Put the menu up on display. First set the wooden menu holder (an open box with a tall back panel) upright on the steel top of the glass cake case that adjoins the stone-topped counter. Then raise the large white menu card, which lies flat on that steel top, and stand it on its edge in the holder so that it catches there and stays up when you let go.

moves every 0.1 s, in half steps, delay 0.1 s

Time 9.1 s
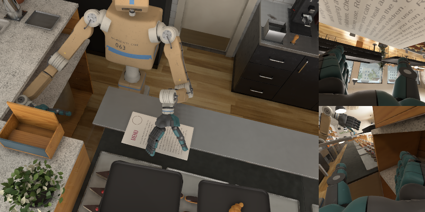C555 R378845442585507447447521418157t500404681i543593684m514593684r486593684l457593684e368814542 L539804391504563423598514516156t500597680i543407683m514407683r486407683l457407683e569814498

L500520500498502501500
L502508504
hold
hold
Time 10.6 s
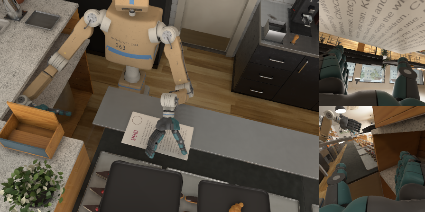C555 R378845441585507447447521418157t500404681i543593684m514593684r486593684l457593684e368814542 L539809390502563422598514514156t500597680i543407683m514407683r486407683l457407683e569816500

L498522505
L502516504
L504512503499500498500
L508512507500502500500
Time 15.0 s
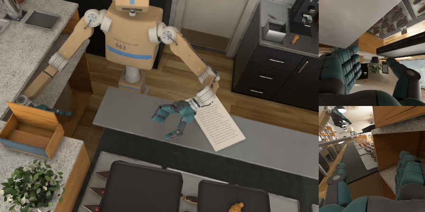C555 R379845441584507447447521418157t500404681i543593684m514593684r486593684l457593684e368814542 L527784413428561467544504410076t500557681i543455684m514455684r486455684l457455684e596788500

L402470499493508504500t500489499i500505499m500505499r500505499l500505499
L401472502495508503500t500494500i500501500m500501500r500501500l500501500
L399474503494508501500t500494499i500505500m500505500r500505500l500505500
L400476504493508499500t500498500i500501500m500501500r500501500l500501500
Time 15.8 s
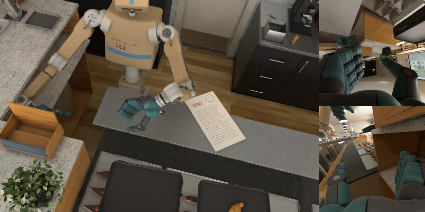C555 R378845441584507447447521418157t500404681i543593684m514593684r486593684l457593684e368814542 L482775413423557471532496405055t500543680i543463683m514463683r486463683l457463683e559794483

L402478512494506501500i500498500m500498500r500498500l500498500
L404478511494506501500i500499500m500499500r500499500l500499500
L404478511494506501500
L404478511495506503500
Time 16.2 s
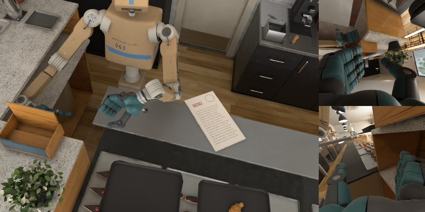C555 R378845441584507447447521418157t500404681i543593684m514593684r486593684l457593684e368814542 L459771415422556473527492404055t500542680i543462683m514462683r486462683l457462683e539793480

L404478511493504504500
L405478509493502504500
L405478509492502502500
L404482507492502502500
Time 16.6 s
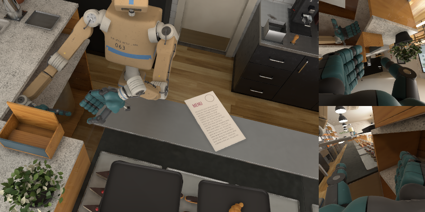C555 R378845441585507447447521418157t500404681i543593684m514593684r486593684l457593684e368814542 L437767416420554473524488404055t500542680i543461683m514461683r486461683l457461683e520790481

L403484505491502505500
L404486504489502506500
L405488501489500506500
L407492501489498504500
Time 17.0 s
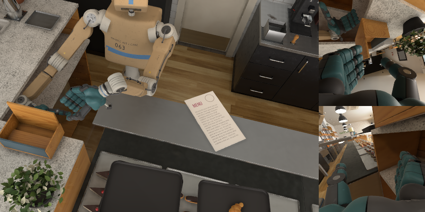C555 R378845441585507447447521418157t500404681i543593684m514593684r486593684l457593684e368814542 L414764417418550472522482404055t500542680i543461683m514461683r486461683l457461683e504786484

L412494502489498504500
L427496503490498503500
L444498501490498503500
R508492507 L462500502492498502500
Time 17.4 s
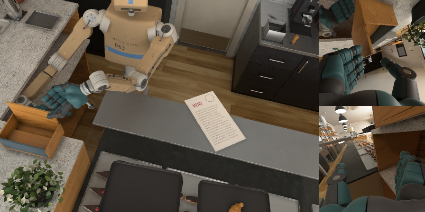C555 R378845441585507447447521418157t500404681i543593684m514593684r486593684l457593684e368814542 L394764417418547468523476406055t500542680i543461683m514461683r486461683l457461683e493781488

L477500503
L492498502496500502500
hold
hold
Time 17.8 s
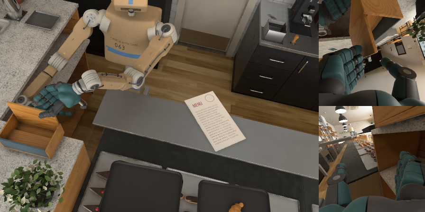C555 R378845441585507447447521418157t500404681i543593684m514593684r486593684l457593684e368814543 L389764417418545466523472407055t500542680i543461683m514461683r486461683l457461683e491780490

hold
L490516507504504498500t500497500i500503500m500503500r500503500l500503500
L476536511506508499500t500495500i500505500m500505500r500505500l500505500
L467546511506510499500
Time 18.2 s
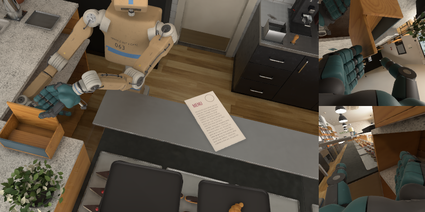C555 R378845441585507447447521418157t500404681i543593684m514593684r486593684l457593684e368814542 L388766417417546468522473406054t500542680i543462683m514462683r486462683l457462683e491780490

L470546512508512498500t500495500i500504500m500504500r500504500l500504500
L474540512506510499500t500498500i500501500m500501500r500501500l500501500
L481532511504508500500t500493499i500502500m500502500r500502500l500502500
L488522511504506500500t500499500i500501500m500501500r500501500l500501500
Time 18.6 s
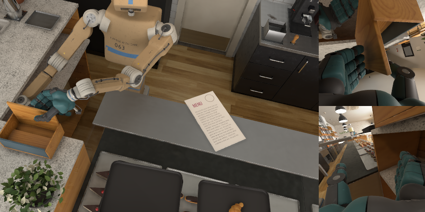C555 R378845441585507447447521418157t500404681i543593684m514593684r486593684l457593684e368814543 L379778419416549478513479403045t500537680i543467683m514467683r486467683l457467683e488777491

L494514510504504500500t500495499i500502500m500502500r500502500l500502500
L500506509t500500501i500501500m500501500r500501500l500501500
hold
hold
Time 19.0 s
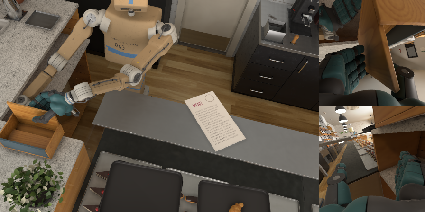C555 R378845441585507447447521418157t500404681i543593684m514593684r486593684l457593684e368814543 L377780420415550481511481402041t500535680i543468683m514468683r486468683l457468683e487775491

hold
Li500504500m500504500r500504500l500504500
hold
Li500504500m500504500r500504500l500504500
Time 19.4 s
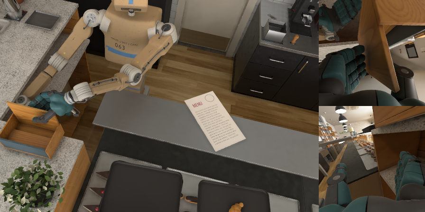C555 R378845441585507447447521418157t500404681i543593684m514593684r486593684l457593684e368814542 L377780420416550481510481402040t500536681i543470683m514470683r486470683l457470683e487774491

Li500504500m500504500r500504500l500504500
Li500504500m500504500r500504500l500504500
Li500504500m500504500r500504500l500504500
Li500504500m500504500r500504500l500504500
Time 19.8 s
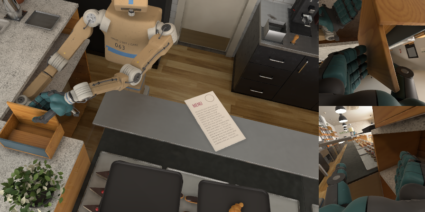C555 R378845441585507447447521418157t500404681i543593684m514593684r486593684l457593684e368814542 L377780420416550481510481402035t500536681i543475683m514475683r486475683l457475683e487774491

Li500504500m500504500r500504500l500504500
Li500504500m500504500r500504500l500504500
Li500504500m500504500r500504500l500504500
Li500499500m500504500r500504500l500504500
Lt500499499i500499500m500499500r500499500l500499500
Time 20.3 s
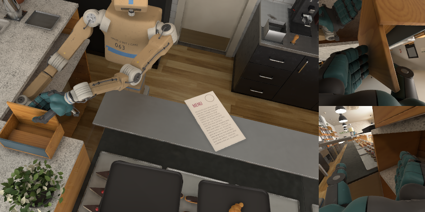C555 R378845441585507447447521418157t500404681i543593684m514593684r486593684l457593684e368814542 L377780420416550481510481402031t500536681i543479683m514479683r486479683l457479683e487774491

Lt500491497i500502499m500502499r500502499l500502499
Lt500484495i500505498m500505498r500505498l500505498
Lt500480493i500508497m500508497r500508497l500508497
Lt500484495i500509497m500509497r500508497l500508497
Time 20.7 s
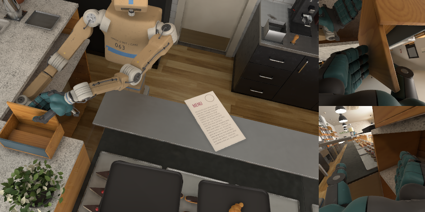C555 R378845441585507447447521418157t500404681i543593684m514593684r486593684l457593684e368814542 L377780420416550481510481402026t500531679i543479683m514479683r486479683l457479683e487774491

L507498508499498503500t500489497i500509497m500509497r500509497l500509497
L507488510t500493499i500509498m500509498r500509498l500509498
L513476511i500508498m500508498
L521462518t500493499i500508498m500508498r500507498l500507498
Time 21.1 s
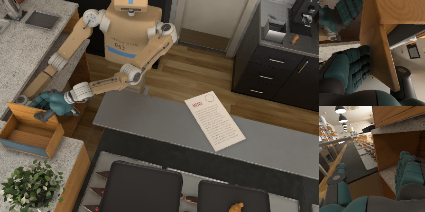C555 R378845441585507447447521418157t500404681i543593684m514593684r486593684l457593684e368814542 L377779421416551483509482402010t500521676i543485682m514485682r486485682l457485682e487774490

L529454525t500491498r500507498l500506498
R510490510 L536458528l500505499
L533468527t500488496i500505499m500505499r500505499
L525476521
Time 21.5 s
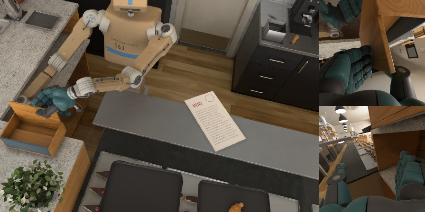C555 R378845441585507447447521418157t500404681i543593684m514593684r486593684l457593684e368815543 L382773424415550481511482402008t500523678i543488681m514488681r486488681l457488681e489779490

L517478514i500505499m500505499l500504499
Lt500487496i500506499m500506499r500506499l500505499
L506486506i500506498m500506498
hold
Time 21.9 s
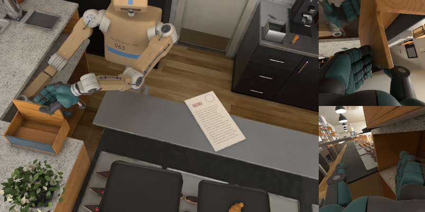C555 R378845441585507447447521418157t500404681i543593684m514593684r486593684l457593684e368815543 L385771426415550481511482402009t500523679i543488682m514488682r486488682l457489682e490781490

L506492506494500501500
L506492506t500485495i500507498m500507498r500507498l500506498
hold
L511492503
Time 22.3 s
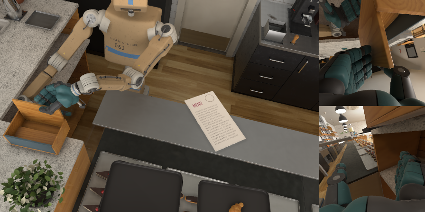C555 R378845441585507447447521418157t500404681i543593684m514593684r486593684l457593684e368815543 L385771426416550481511481402008t500523679i543489682m514489682r486489682l457489682e490781490

L522494499
L534496495
L543496495495502503500
R509490509 L546498493
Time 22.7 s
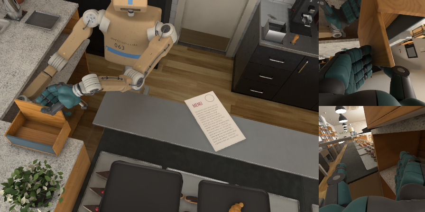C555 R378845441585507447447521418157t500404681i543593684m514593684r486593684l457593684e368815543 L388771425415550481511481402008t500523680i543489682m514489682r486489682l457489682e492783490

L545504491
L537506493
L528508494
L522510495
